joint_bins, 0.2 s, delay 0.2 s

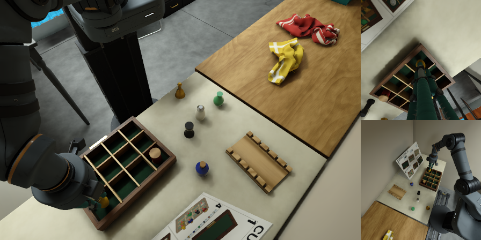R joints 22 17 55 86 -12 45 -59, 539 -330 92, 0 0 -100, 14 -99 0, 20. Torso joints 815. Base. Camera 780 -206 672, -45 30 -84, 59 80 -3

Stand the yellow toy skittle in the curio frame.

128 128 130 127 129 126 129 1 128 128 128 128
